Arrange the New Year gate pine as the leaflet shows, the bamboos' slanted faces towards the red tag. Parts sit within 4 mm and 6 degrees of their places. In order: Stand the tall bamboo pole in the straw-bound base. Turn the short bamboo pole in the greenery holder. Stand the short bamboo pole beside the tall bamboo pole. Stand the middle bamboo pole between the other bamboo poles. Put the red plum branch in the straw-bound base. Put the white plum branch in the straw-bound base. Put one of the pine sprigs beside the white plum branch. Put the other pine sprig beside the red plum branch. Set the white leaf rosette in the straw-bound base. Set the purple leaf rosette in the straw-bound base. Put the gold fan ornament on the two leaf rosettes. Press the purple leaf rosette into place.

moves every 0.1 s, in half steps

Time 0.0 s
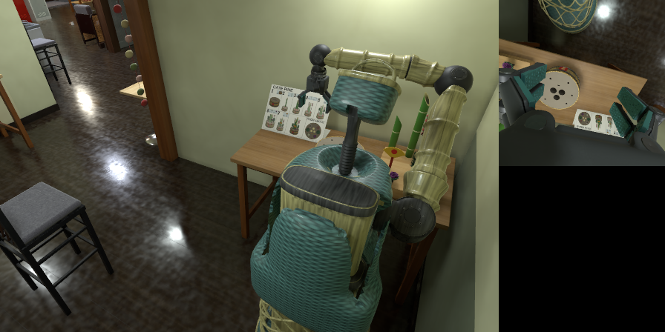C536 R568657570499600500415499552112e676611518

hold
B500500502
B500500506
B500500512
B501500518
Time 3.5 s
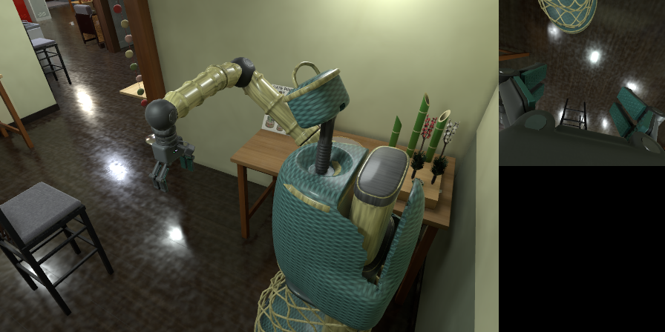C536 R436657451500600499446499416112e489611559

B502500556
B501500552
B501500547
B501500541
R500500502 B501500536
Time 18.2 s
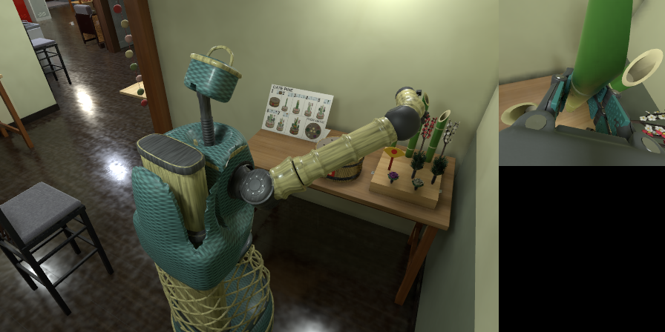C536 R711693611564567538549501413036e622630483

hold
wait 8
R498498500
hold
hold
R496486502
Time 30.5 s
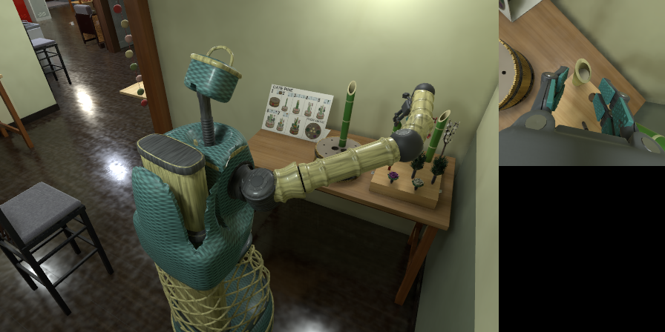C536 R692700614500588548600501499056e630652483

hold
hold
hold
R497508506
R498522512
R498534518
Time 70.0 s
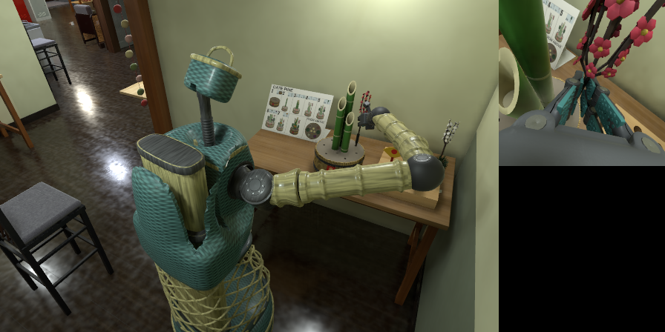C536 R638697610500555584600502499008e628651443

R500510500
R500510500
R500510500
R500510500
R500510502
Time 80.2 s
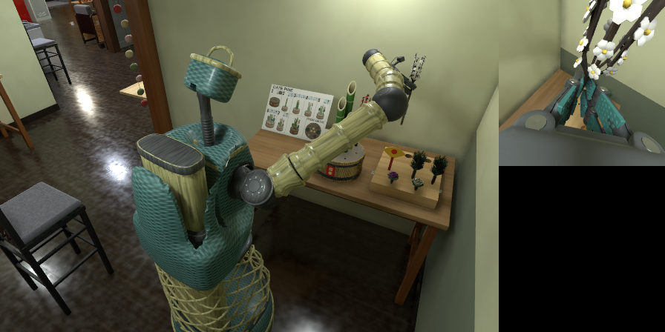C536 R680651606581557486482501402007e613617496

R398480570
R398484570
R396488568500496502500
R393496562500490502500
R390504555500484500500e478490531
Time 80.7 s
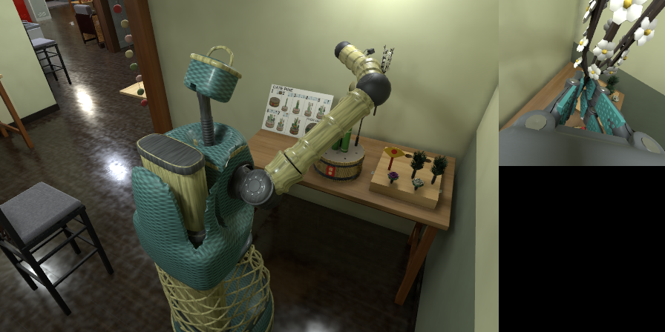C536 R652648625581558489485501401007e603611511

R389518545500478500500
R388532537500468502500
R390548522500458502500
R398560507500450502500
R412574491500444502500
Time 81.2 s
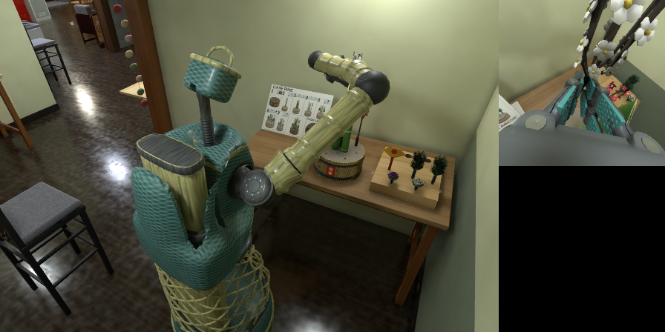C536 R621658634581557516518501402007e603610508

R427580479500442502500
R444578473500450502500
R461576477498462502500
R476572487498476502500e535540471
R489564493500486502500
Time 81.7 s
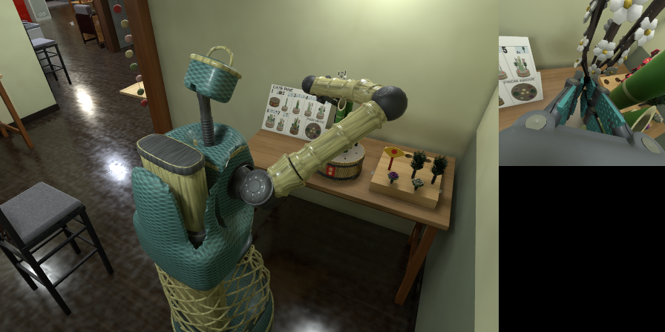C536 R607679628568557545555501417007e614619495

R498544496
R498526498
R498512500
hold
hold
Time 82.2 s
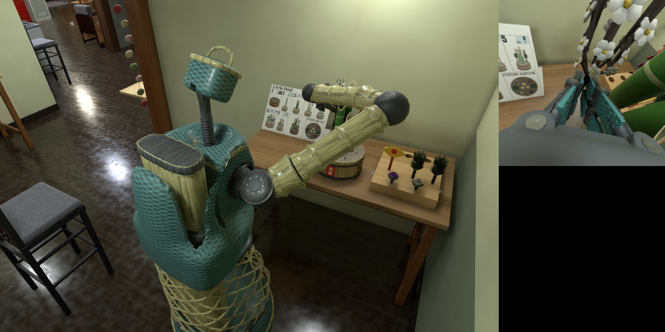C536 R607686628567558547557502418007e616622494

hold
hold
hold
R500504498
R500508498
R500510498
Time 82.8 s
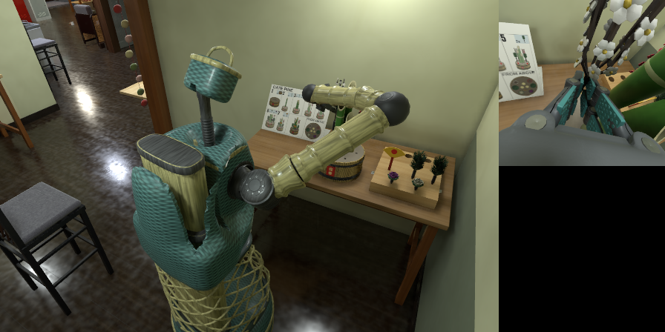C536 R607686628567558547557502418007e616623494

R500510500
R500510500
R500512500
R498512500
R498510500
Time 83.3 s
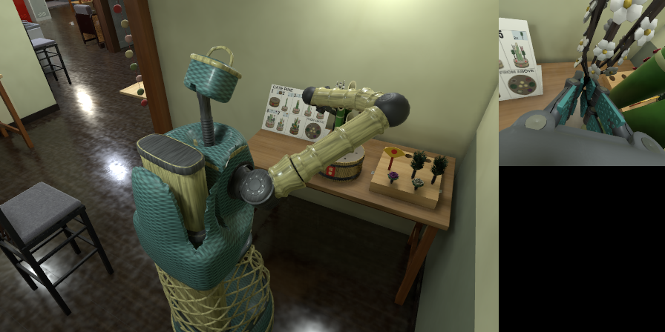C536 R607689628567558547557501418007e617624495

R498510500
R498510500
R498510502
R498510502498498500500
R498510500
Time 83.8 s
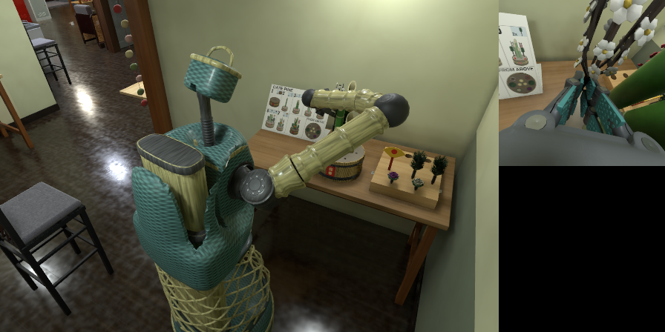C536 R607693628567558547557501418007e617625496

R500510500500500500500
R500510500
R498510502
R498512502
R498512500
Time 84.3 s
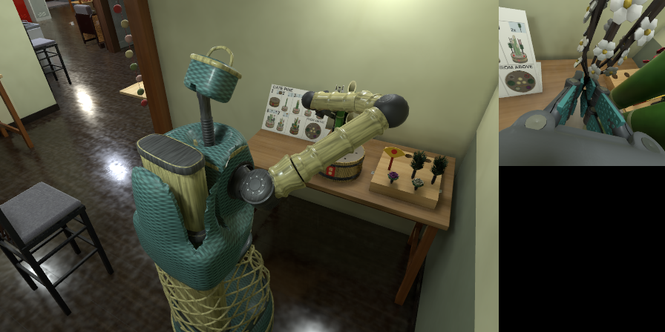C536 R607696628567558547557501418007e617626497

R498512500
R498510500
R498510502
R498510502
R500510502
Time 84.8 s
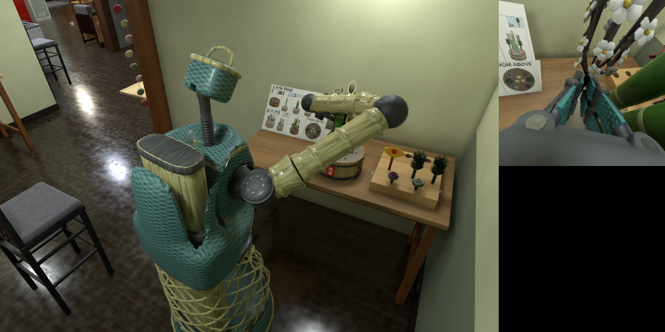C536 R607699628567558547557500418007e618627499

R500510500
R498510500
R498510502
R498510502
R498508502
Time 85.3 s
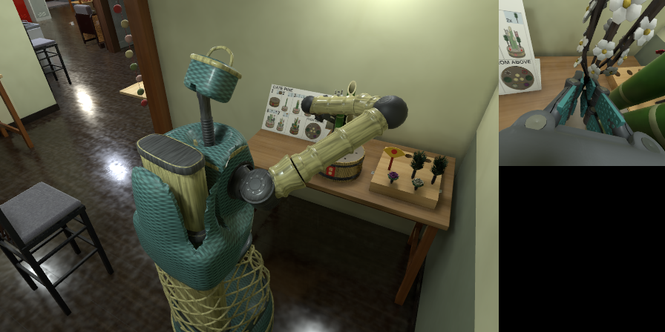C536 R607702628567558547557500418007e618628500

hold
R500500500
hold
hold
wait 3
R498500502500500500510
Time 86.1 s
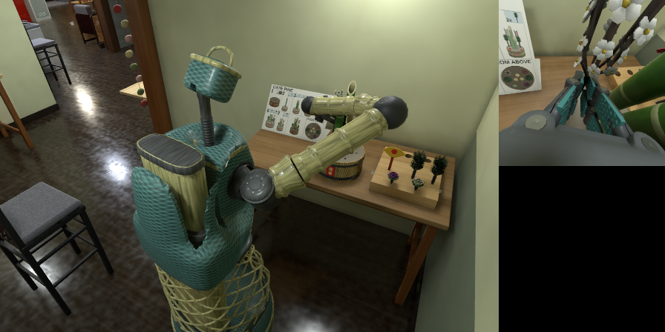C536 R607702628567558547557501418007e618629499

R498500502500500500504
R498500502500498500516
hold
R500500500
hold
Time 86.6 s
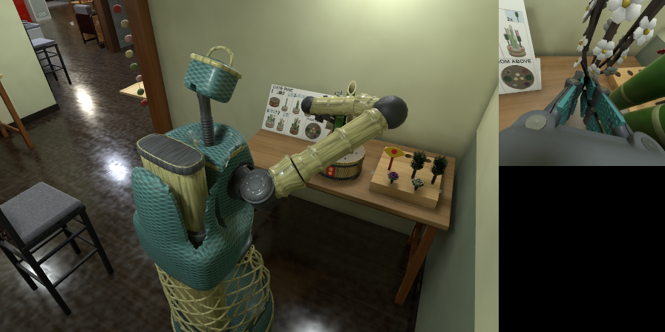C536 R607702629566558547558500419010e618628499

hold
hold
hold
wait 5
R491492495
R480482486
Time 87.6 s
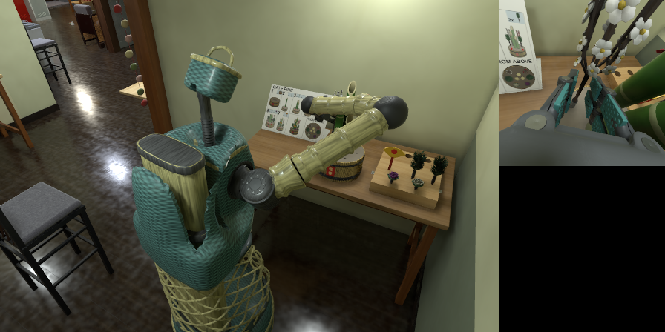C536 R605701628566558547558500419024e618628499

R462468475
R449456464
R444450459
R444448457500502500500
R450446454
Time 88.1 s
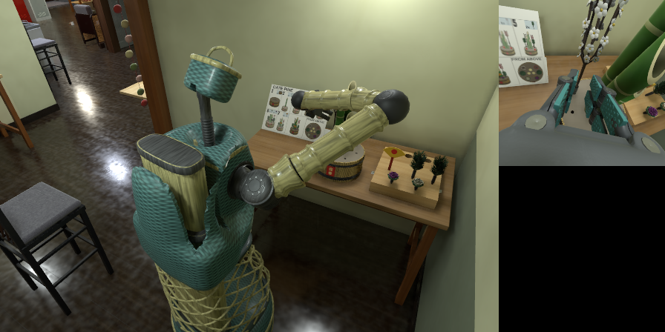C536 R593690619566558548558501419024e615620494

R457446449
R470444441500502498500
R486444435502504498500
R509448430502506498500
R535454427501506496540
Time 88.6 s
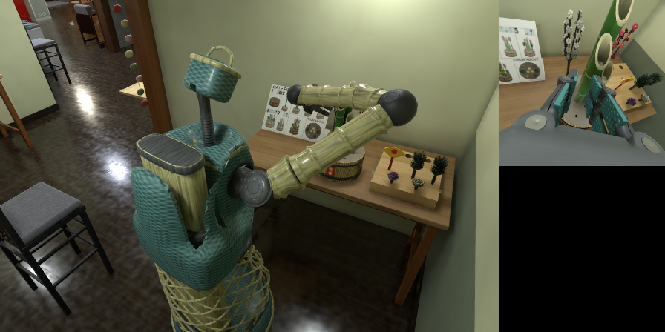C536 R588674600569555547556501417024e613613478

R565462427501506496540
R590472430503508496540e526542392
R600482435503508494527e527556398
R607490440503508494500
R607498442501508496500
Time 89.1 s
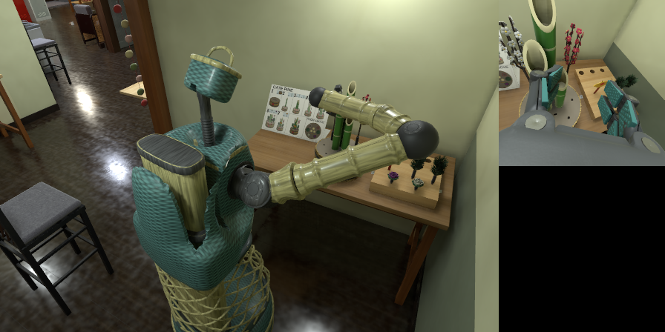C536 R614668581574551544551501414074e619625449

R605506440501506496500
R603520440501504496500
R601530437502504498500
R595542437500502500500
R589552438498502502500
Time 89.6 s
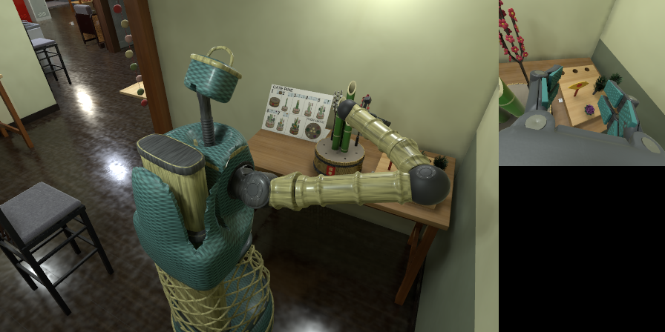C536 R640675566576550542548501412074e622647424

R581562437497500504500
R575570440497498506500
R572574446499498506500
R571578457497498504500
R563570474496498502500
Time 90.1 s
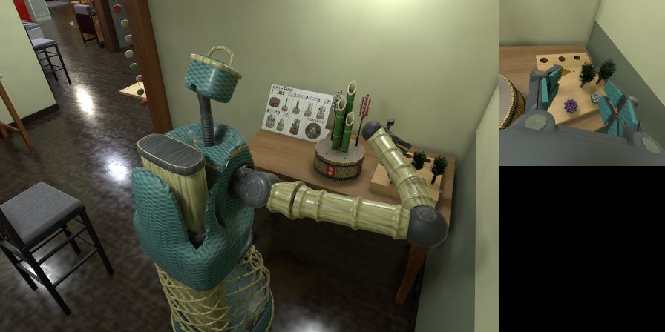C536 R663697549572555542550501413074e619671406

R555560489498500502500
R552552499498500502500
R549546508
R544540516
R539534519500500502500
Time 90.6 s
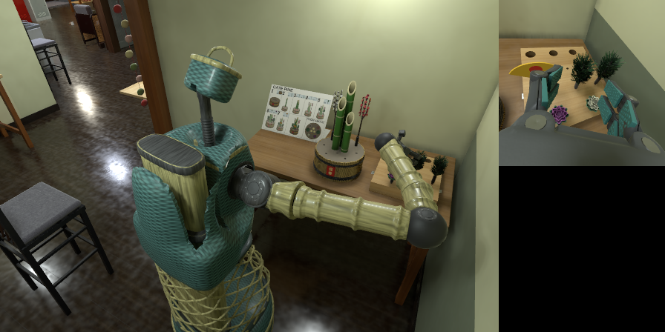C536 R677710550571557541550501413074e620673407

R528524517
R517512510
R507504505
hold
hold
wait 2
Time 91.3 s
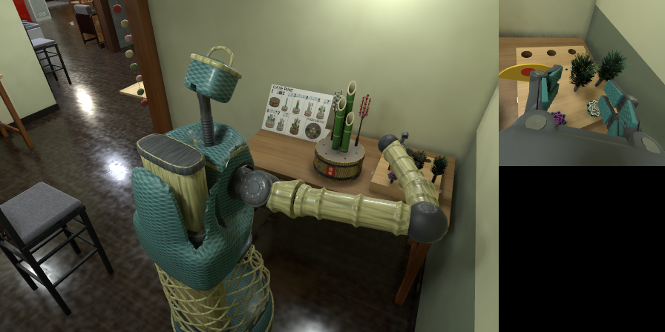C536 R681713552571557541550501413074e621671410

R505504505
R513512510
R526520517
R533526522
R533528522
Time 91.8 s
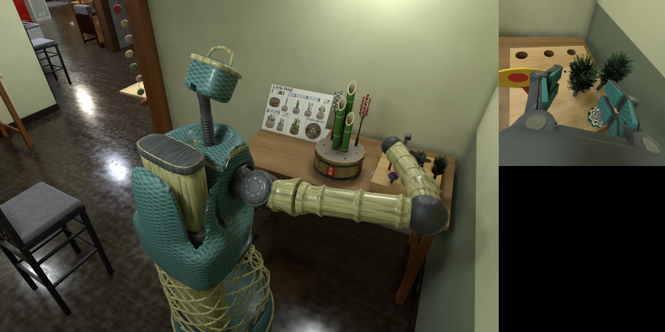C536 R687719556571557541550501413074e623668415

R529524520
R529522518
R526520517
R520516512
R511510509
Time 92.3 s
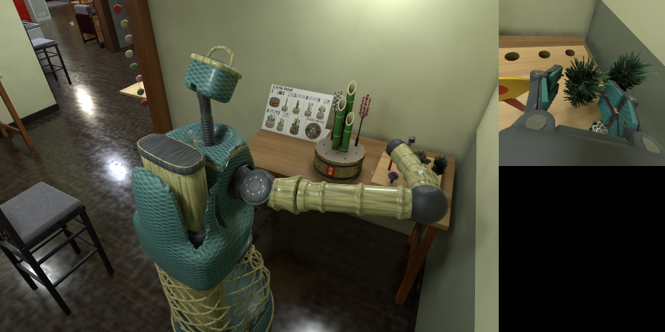C536 R694724560571557541550501413074e626665422

R505504505
hold
hold
R498498498500500500474
hold
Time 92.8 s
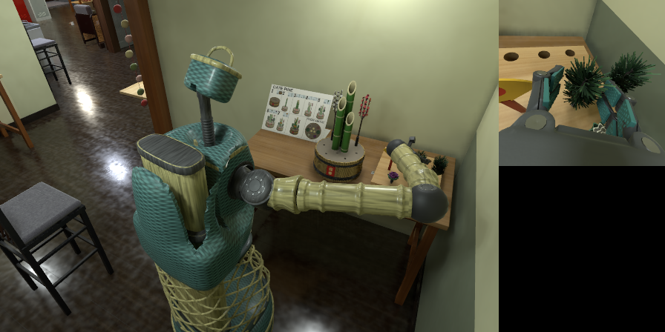C536 R695725561571557541550501413070e626664423

hold
hold
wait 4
R498486500
R498470500
R498450500e497498492
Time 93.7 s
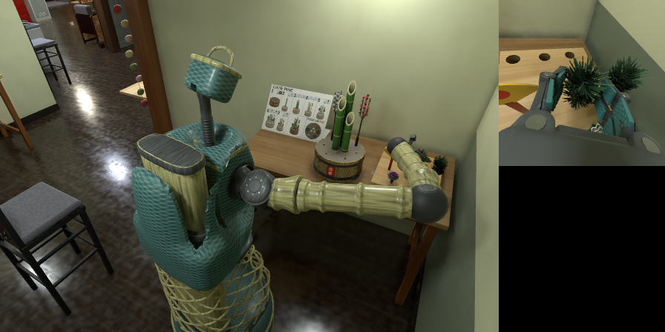C536 R695721561571557541550501413059e626664423

R498432502
R496424502
R490420503
R474426503500502498500
R456434506500504498500
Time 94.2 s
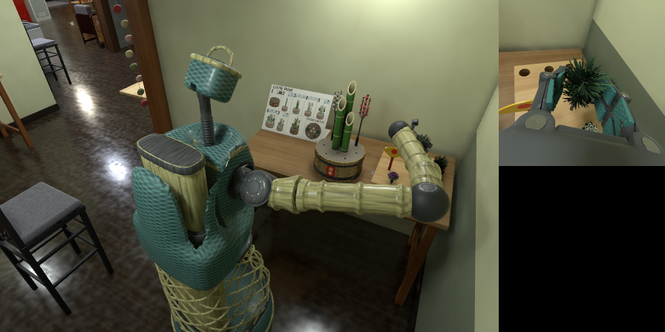C536 R693702561571557541550501413059e624661420

R431448511500506500500
R409462514500508500500
R393472516500510500500
R385472517498510500500
R381474517498510500500
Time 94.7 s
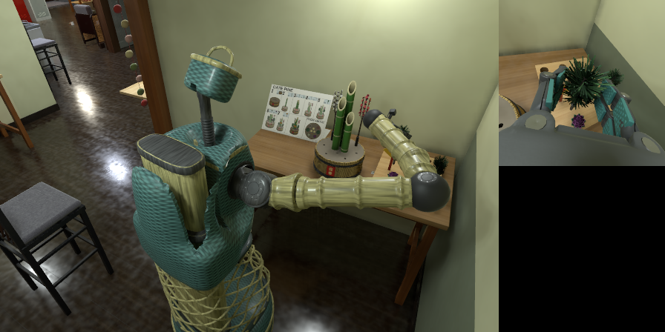C536 R668692564574557536543501410059e623653424

R381474517500510502500
R381474517500510502500
R381474517498510500500
R380476520498510500500
R380476520500510500500
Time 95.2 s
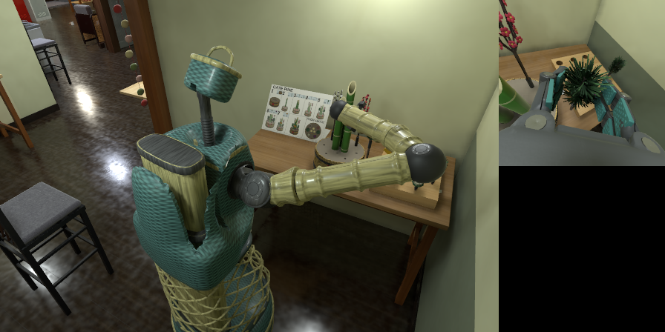C536 R635685569577557529535501406059e622638437

R382476523500512500500
R385480531500512502500e481428601
R389486547500514502500e475428620
R395494560498516500500
R407502577498518500500
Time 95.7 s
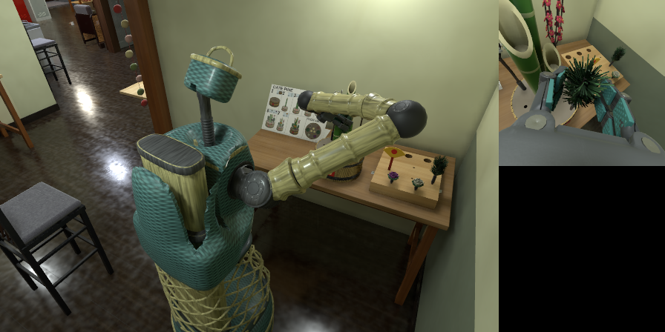C536 R602680582580557518521501402059e616617467

R421512591500518502500
R445522602500518502500
R463528606500518500500
R480530597502514500500e443480620
R493528586502512500500e448484595
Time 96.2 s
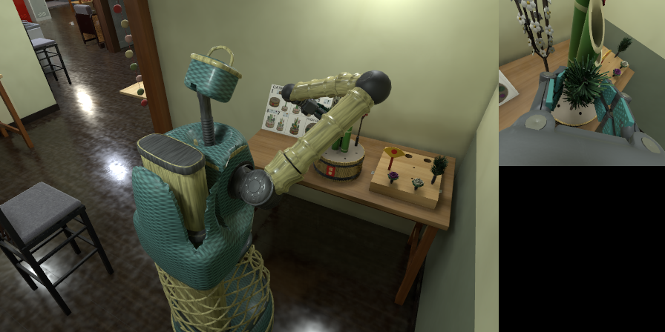C536 R591687609582557503504501400059e602609508

R498522563502508500500
R504524546502506500500
R505522524
R501518508
R498510500
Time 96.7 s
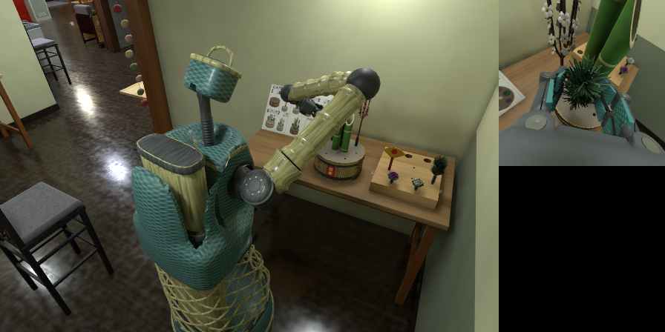C536 R591693617582557501500502400059e598611521

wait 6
R500500500
hold
hold
R502500500
R506500499
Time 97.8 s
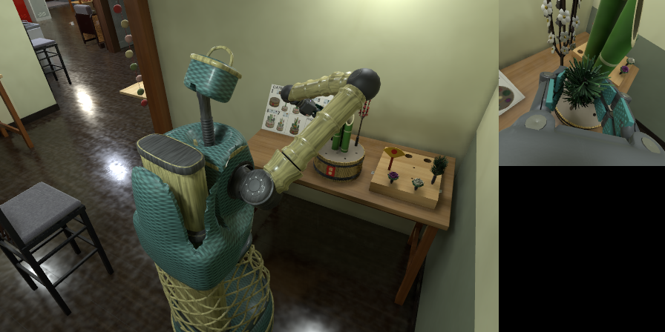C536 R592693617582557501500502400059e598612521

R508504499
R504508499
R502510500
R500510500
R500510500
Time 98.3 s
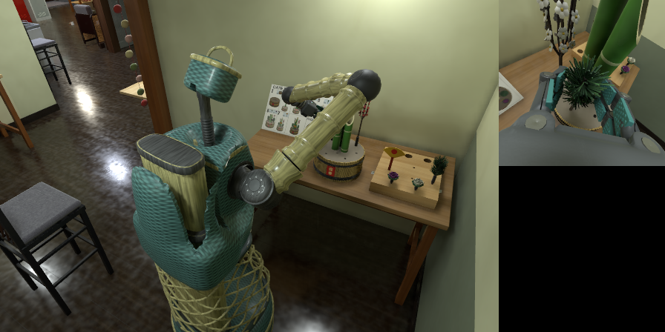C536 R593695617582557501500502400059e599613521

R500510500
R500506500
hold
hold
R500508500
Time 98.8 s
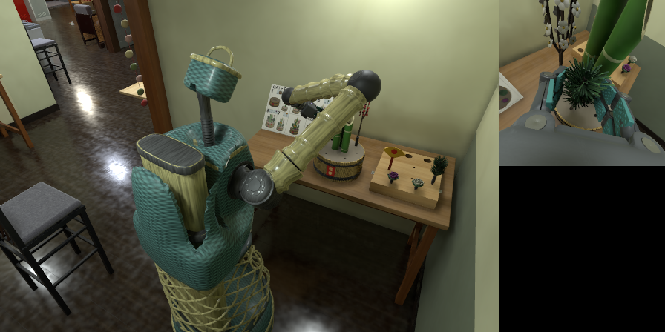C536 R593697617582558501500502400059e600613521

R500520500
R500530500
R500536500
R500540500
R500538500
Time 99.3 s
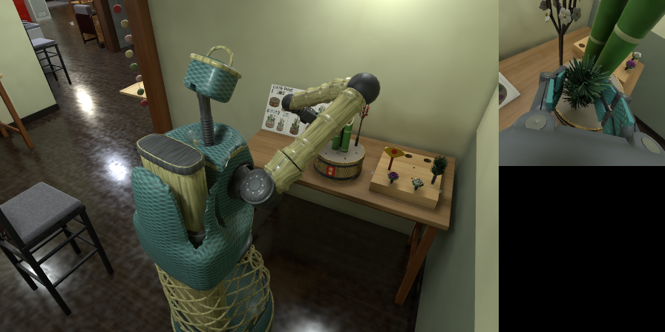C536 R593706617582558501500502400059e600617524

R500528500
R500516498498500500510
R500508498498500500509
R500502500500500500500
hold
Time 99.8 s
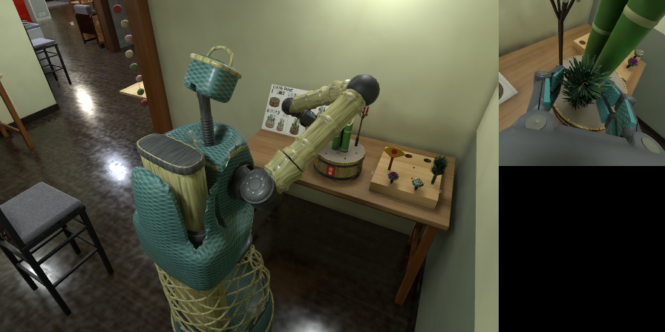C536 R593710617581558501500501400068e601619526

hold
hold
hold
hold
hold
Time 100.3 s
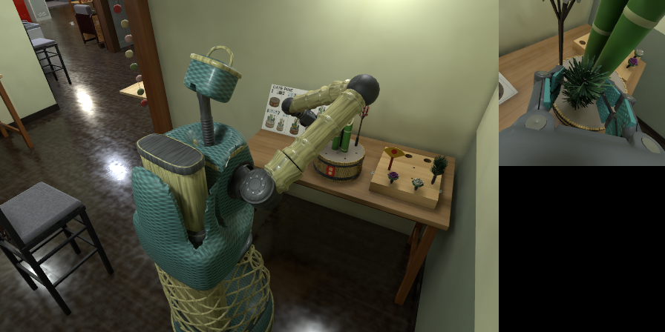C536 R593710617581558501500501400068e601619526

R488492500
R476482499
R455466498
R443454493e460454505
R441450481500498500500e447434495
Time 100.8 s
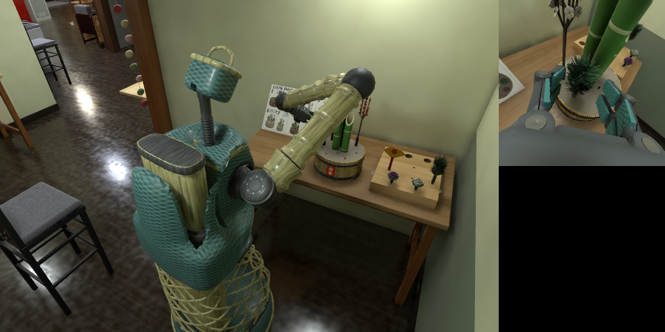C536 R583702616582558501500501400068e596613527

R448448470e461442481
R472458457
R503474447500498500506
R536488433500496500500
R560498420498496500500
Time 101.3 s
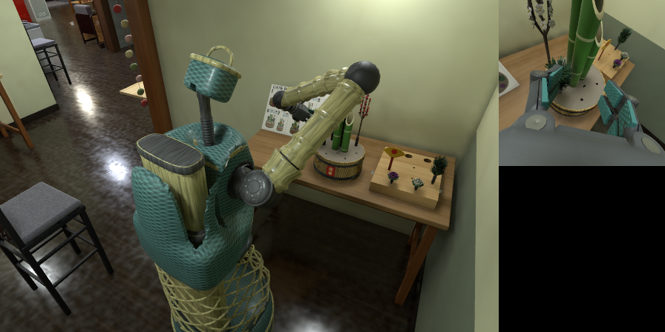C536 R583694601582558504504502400074e594603514

R578508415498496500500
R588516416500496500500
R594518419500496500500e561532381
R597518423500494500500
R600520429498492500500
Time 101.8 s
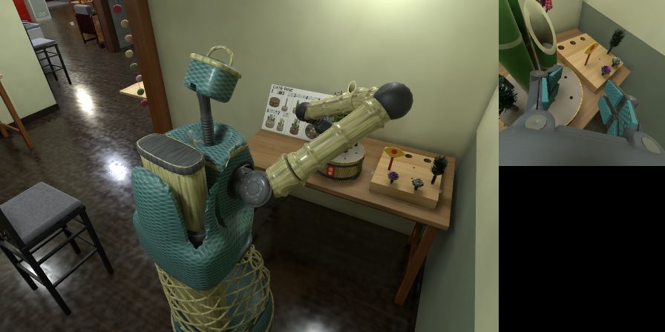C536 R608698579581558509509501400074e610609482

R600518431498492500500
R601516437500490500500
R605518440500488498500
R610518444500488498500
R610516449500486500500
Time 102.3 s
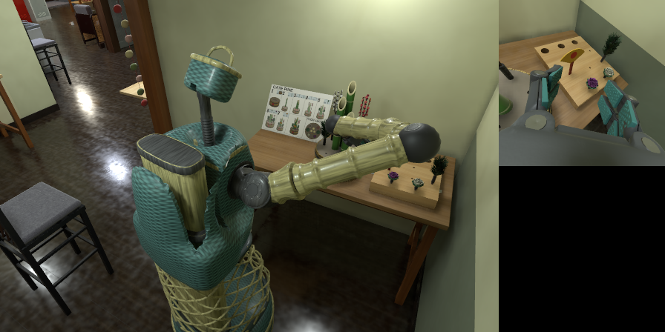C536 R638703561580558517520501402074e619626446

R611514453500484500500
R615516457500484498500
R618516459500482498500
R618514463502482498500
R618514463502482498500
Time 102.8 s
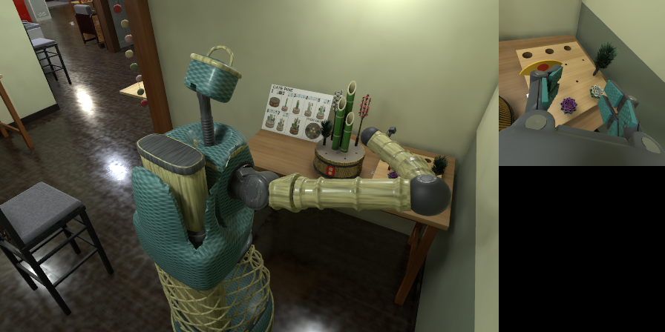C536 R666707551577558529534501406074e619650416

R614514465500482498500e496604434
R609512466500484498500e495600446
R601512467500486498500
R580508476502488498500
R558504484502490498500
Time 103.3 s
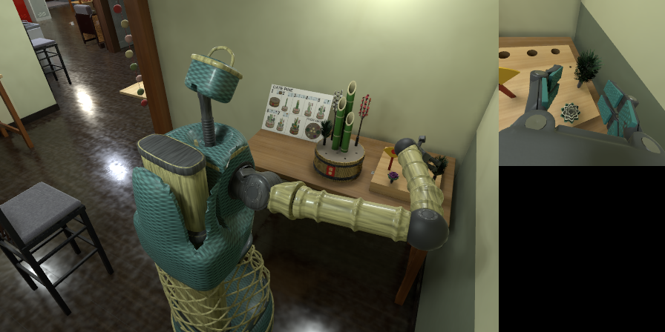C536 R696712541571557540549501413074e618670404

R538502497
R521504505
R505502507
R499496506500500500500
hold
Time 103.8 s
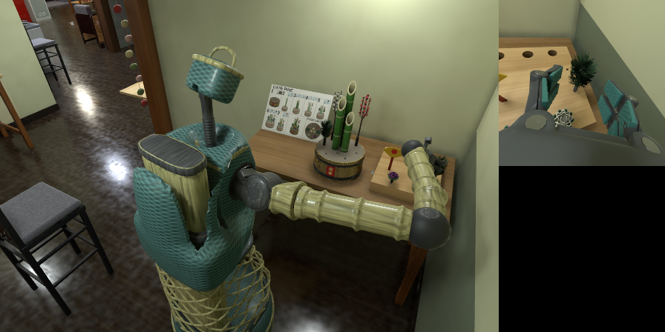C536 R701713541571557542550501413074e618669405

hold
R498502500
hold
hold
hold
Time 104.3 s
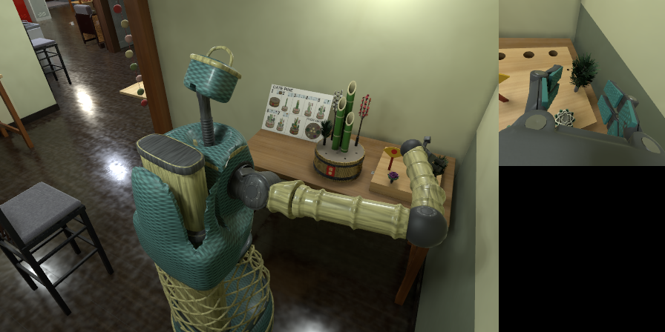C536 R700713541571557542550501413074e618669405

hold
hold
hold
R494494503
hold
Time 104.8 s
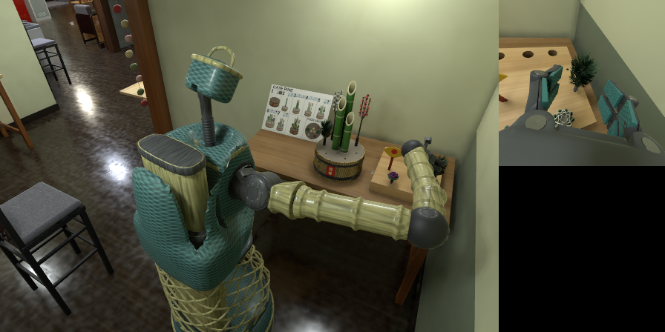C536 R701713541571557542550501413074e618669405

R496498502
hold
hold
R508506503
R517514508
